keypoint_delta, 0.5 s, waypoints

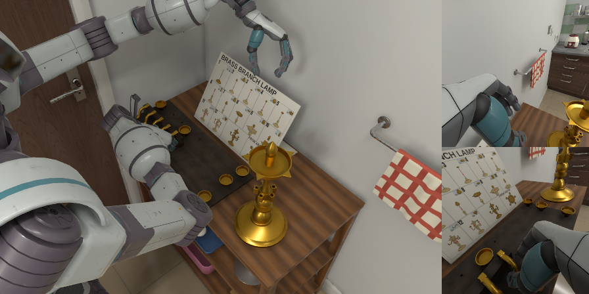R -201 1059 1002, 13 80 58, 86 20 -47, 7, tips 22 39 153, 24 78 154, 9 54 91. L 139 671 923, -3 90 -44, -100 0 6, 42, tips 22 -27 153, 34 -90 155, 9 -89 154. Base. Camera 1117, 0 74 67, 100 0 0

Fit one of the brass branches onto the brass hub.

R498502493494492509502496506t500501501i500500501m500500501 L500500500504500500495500500t500500500i500500500m500499500
